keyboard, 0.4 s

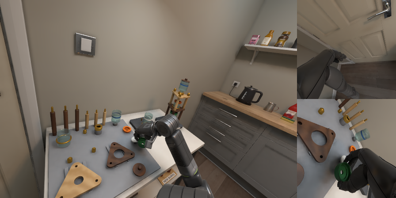R 74 431 465, 16 96 25, -83 0 56, 51, tips 15 11 125, 24 78 125, 6 78 125, -10 40 59, -21 40 53. L -439 113 1, 0 100 0, 92 0 -38, 96, tips 15 12 123, 21 -106 124, 4 -106 125, -13 -107 122, -28 -104 102. Base. Head -68 17. Camera 495, 9 37 92, 97 -23 0

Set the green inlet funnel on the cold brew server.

R> d3 r28 w34 e16 x15 ring 0 1 -1 little 0 1 -1
